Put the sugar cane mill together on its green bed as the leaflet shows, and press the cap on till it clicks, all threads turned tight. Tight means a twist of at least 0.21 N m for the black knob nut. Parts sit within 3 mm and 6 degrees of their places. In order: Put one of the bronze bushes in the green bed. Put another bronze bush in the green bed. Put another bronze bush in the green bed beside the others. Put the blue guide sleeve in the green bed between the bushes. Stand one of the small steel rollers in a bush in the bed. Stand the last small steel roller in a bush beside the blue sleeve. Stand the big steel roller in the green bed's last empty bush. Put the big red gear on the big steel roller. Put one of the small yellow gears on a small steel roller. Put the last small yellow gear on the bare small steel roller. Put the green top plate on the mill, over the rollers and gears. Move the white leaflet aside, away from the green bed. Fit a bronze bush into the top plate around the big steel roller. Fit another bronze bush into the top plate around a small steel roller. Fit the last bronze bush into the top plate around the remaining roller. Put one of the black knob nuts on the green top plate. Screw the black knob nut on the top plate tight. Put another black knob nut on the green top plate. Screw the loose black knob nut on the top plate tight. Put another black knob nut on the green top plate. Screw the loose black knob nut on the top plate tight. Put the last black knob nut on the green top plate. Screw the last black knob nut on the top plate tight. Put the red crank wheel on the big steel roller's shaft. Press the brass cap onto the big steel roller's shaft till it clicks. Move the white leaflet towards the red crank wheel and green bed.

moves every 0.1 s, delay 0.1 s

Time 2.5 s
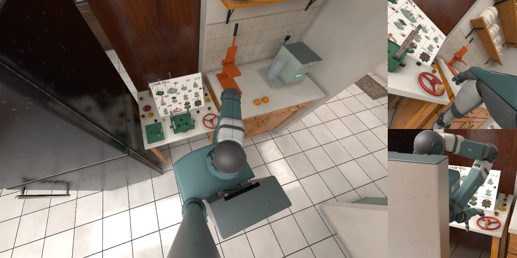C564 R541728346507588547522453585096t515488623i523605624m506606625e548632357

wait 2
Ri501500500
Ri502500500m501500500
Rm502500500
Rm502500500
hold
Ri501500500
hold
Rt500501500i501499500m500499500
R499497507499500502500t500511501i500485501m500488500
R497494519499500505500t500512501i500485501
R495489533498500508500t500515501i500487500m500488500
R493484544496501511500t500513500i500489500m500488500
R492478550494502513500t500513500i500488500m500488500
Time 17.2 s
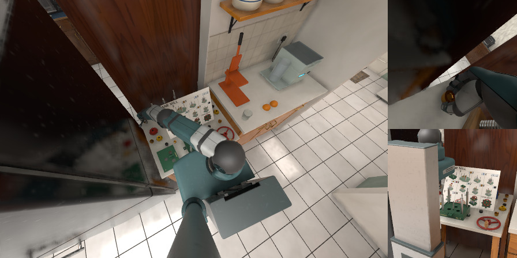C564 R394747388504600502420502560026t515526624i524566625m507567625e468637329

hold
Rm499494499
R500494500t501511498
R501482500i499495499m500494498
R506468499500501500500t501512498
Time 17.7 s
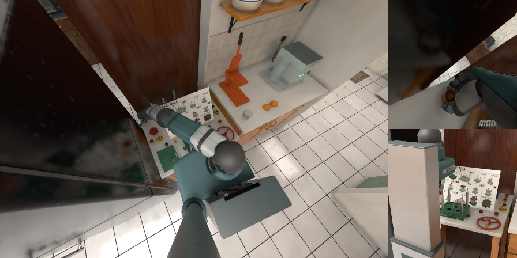C564 R394744388504600503420502560025t515526624i524566625m506566626e468633330

R515457497t501513497i499494499m500493498
R522451494499502500500t501515496i499493498m500493497
R525450493499503499500m500492497
R526451493499503499500
R527452494499503499500t501515496
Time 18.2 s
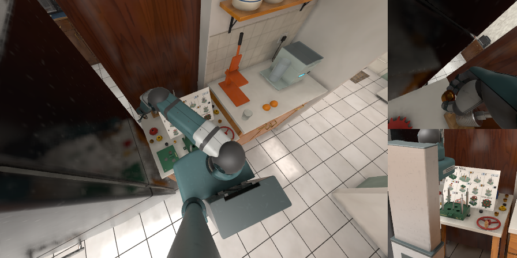C564 R404721385504600502422502563024t515526624i524566625m507566625e468599332

R527452495499503499500
R527452495499503499500
R526451494499503499500
R525451494499503499500
R525452495499503499500
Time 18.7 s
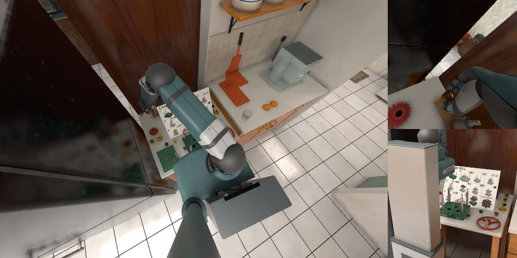C564 R417696382504600501426502567024t515526624i524566625m507566625e477572328

R524454495499503499500
R522459496499502499500
R518466497499502499500
R512477498
R506489499499501499500
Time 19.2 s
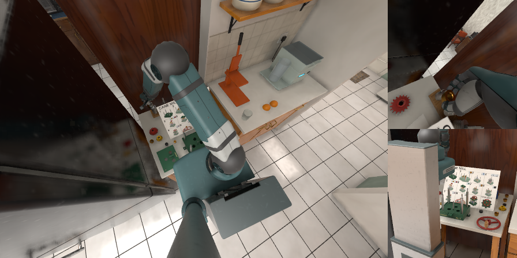C564 R427678380504600500428503570024t515526624i524566625m507566625e486557323

hold
hold
hold
R499500500 B496500499
B484500499
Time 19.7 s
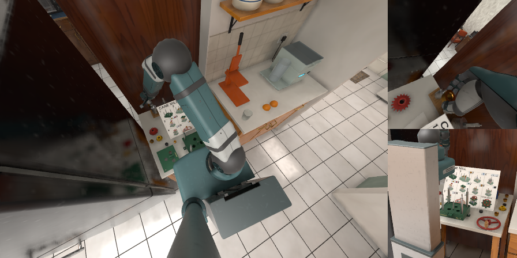C564 R428676380505600499429504570024t515526624i524566625m507566625e488555322

B467500500
R502497496 B454500500
B449500500
B453500500
B464500500
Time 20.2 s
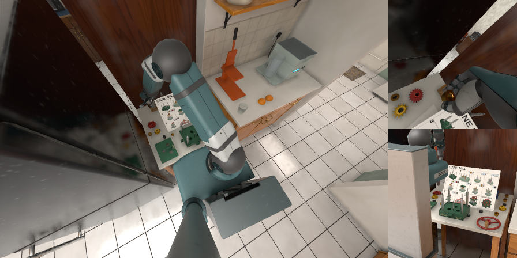C564 R427676380505600500428504570024t515526624i524566625m507566625e487555323

B481500499
hold
hold
hold
hold
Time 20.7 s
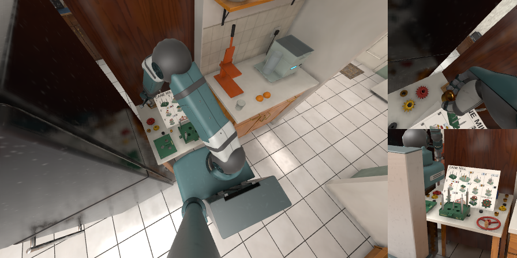C564 R427677380505600499428504570024t515526624i524566625m507566625e488555321

hold
hold
hold
R512501501500502501500
R526502501501504502500
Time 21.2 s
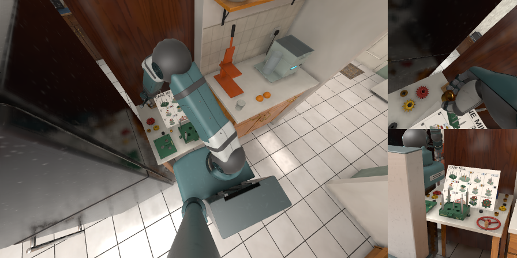C564 R428676380505600499429504570024t515526624i524566625m507566625e488555321

R540503502502507503500
R550505504502509503500
R554506504502510503500
R555507503503511503500
R554509502503511502500
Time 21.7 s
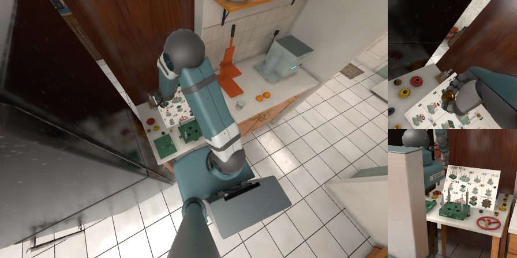C564 R450679381500600503440498580024t515526624i524566625m507566625e495551323

R554513500502510501500
R552518495502509500500
R548524491502507499500
R543529486502505498500
R540533483501504497500
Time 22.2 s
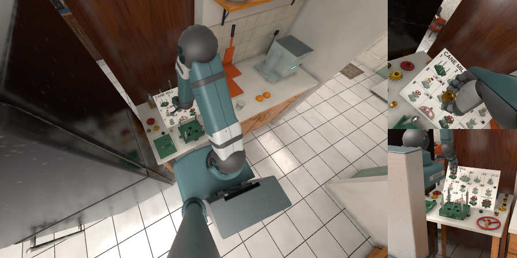C564 R477689378499600507453493588024t515526624i524566625m507566625e504553331

R538535481501503497500
R537535480501503497500
R536535480500504497500
R535536480500504497500
R534538481500504497500
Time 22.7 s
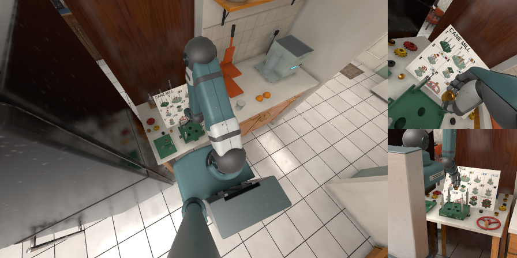C564 R495708367504600508459494591024t515526624i524566625m507566625e506569345

R531539483500504497500
R524540487500503498500
R516540491500502499500
R508535496
R503528499
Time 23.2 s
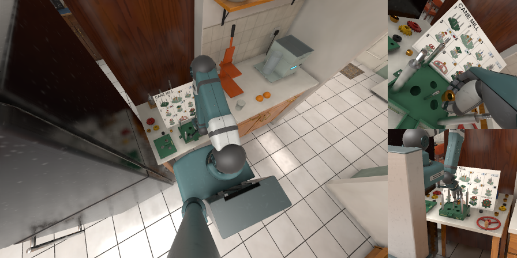C564 R506728361507599508463495593024t515526624i524566625m507566625e510592356

R501517500500500500500
R501509500
hold
R500501500
R500500500
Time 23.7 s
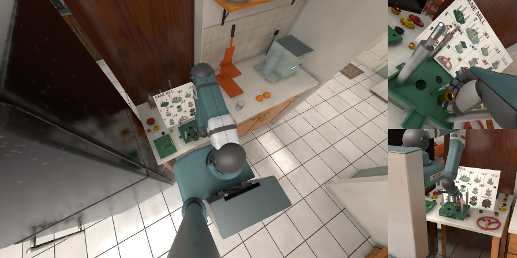C564 R506733361508599508463495593024t515526624i524566625m507566625e510597357

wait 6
R500503500
R500507500
R500508500501500500500
R500507500
R500506499
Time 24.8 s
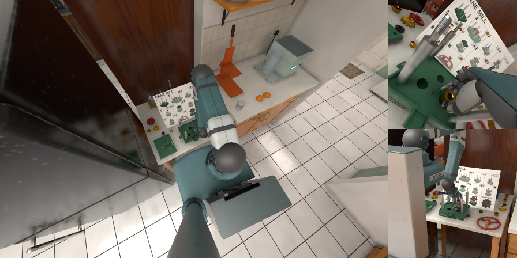C564 R506735361507599508463495593024t515526624i524566625m507566625e510600357

R500504500
hold
R500500499
R500500498
R499500498
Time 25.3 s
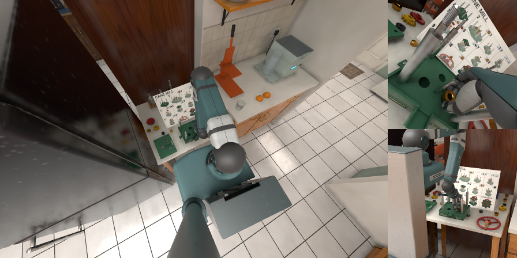C564 R506737361507599509463495593024t515526624i524566625m507566625e509602358

R499501499
R500501499
R500502500
R500503501t502516496m499492498
R500504501
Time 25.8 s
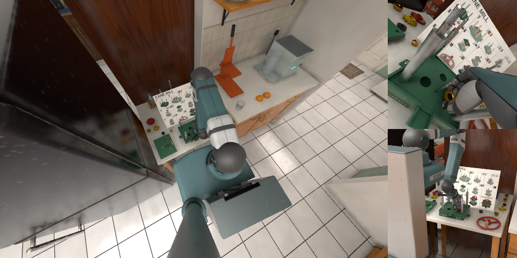C564 R506738361507599509463495593024t515527624i524566625m507566625e509603358

hold
hold
R500502501500500500500
hold
hold
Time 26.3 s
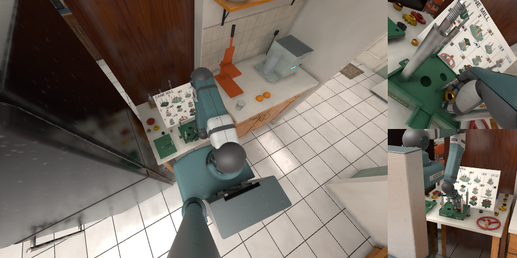C564 R506738361508599508463495593024t515527624i524566625m506566626e509603358

hold
R500500500500500500500
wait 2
R500500500
Rt501509498i500496499m500495498
Rt500502500i500499500m500499500
Rt500498500i500502500m500502500
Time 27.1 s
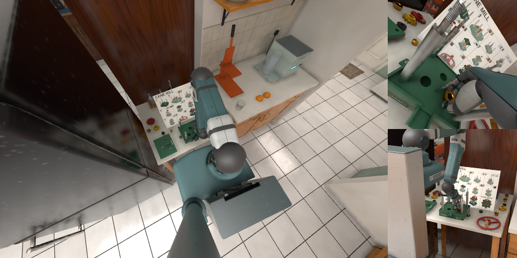C564 R506738361508599508463495593024t515527624i524566625m506566626e509603358

Rt500496500i500504500m500504500
Rt500492500i500508500m500509500
Rt500490500i500510500m500510499
Rt500490499i500506500m500506499
hold
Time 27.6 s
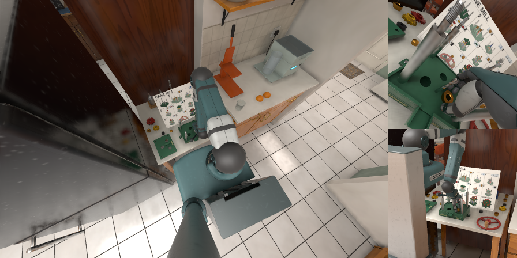C564 R506738361508599508463495593042t515519624i524575625m506576625e509603358

Rt500496500
Rt500501500
R500496500t500503500
R500486500t500504500
R498473501
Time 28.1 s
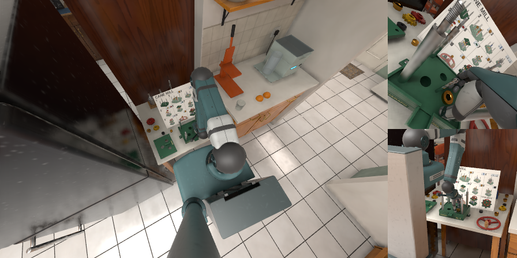C564 R506738361508599508463495593047t515515624i524576625m506577625e509602358

R492460502500498500500
R485453504499497501500
R476453506498495501500
R469456508498494501500
R465458509498494501500
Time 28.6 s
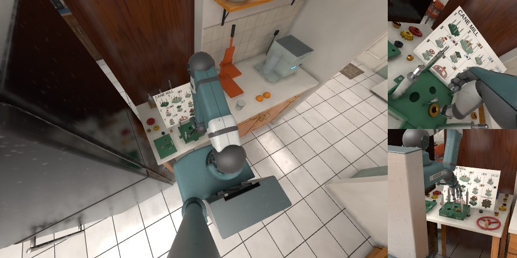C564 R500718363506600507459496591044t515518624i524576625m506577625e507580351

R462461509497494501500
R458465508497493501500
R454475506498492501500
R450492502498491501500
R448509498498490501500
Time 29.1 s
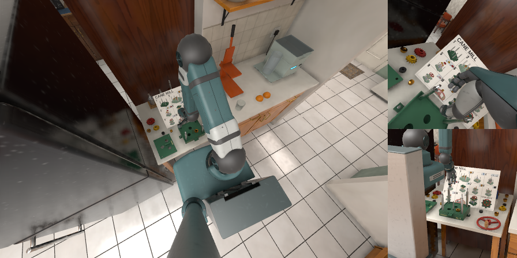C564 R480700367504600504448499585044t515518624i524576625m506577625e500560335

R449522496499490500500
R451528496499490500500
R452529496500491501500
R452529497500492501500
R452529498500492501500
